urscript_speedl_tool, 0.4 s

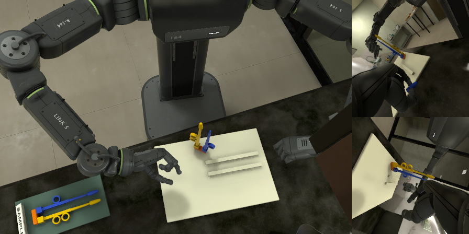R -3 759 175, 71 46 -54, 62 -4 78, 10, tips 13 23 104, 13 56 106, 5 36 62, -8 34 56, -18 33 50. L 317 856 261, -12 99 -12, 99 10 -12, 1, tips 15 -28 90, 16 -47 91, 5 -37 54, -8 -35 48, -18 -35 44. Base. Camera 898, 0 91 40, 100 0 0

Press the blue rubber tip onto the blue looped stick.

speedl(in_tool([0.000, 0.000, 0.000, 0.00, 0.00, 0.00]), a=5) # right
rq_move(221) # right
set_thumb([0.000, 0.000, 0.000]) # right
set_index([0.000, 0.000, 0.000]) # right
set_middle([0.000, 0.000, 0.000]) # right
set_ring([0.000, 0.000, 0.000]) # right
set_little([0.000, 0.000, 0.000]) # right
speedl(in_tool([0.006, -0.156, -0.089, 0.40, 0.46, -1.00]), a=5) # left
rq_move(255) # left
set_thumb([0.000, 0.000, 0.000]) # left
set_index([0.000, 0.000, 0.000]) # left
set_middle([0.000, 0.000, 0.000]) # left
set_ring([0.000, 0.000, 0.000]) # left
set_little([0.000, 0.000, 0.000]) # left
set_base([0.000, 0.000, 0.000])
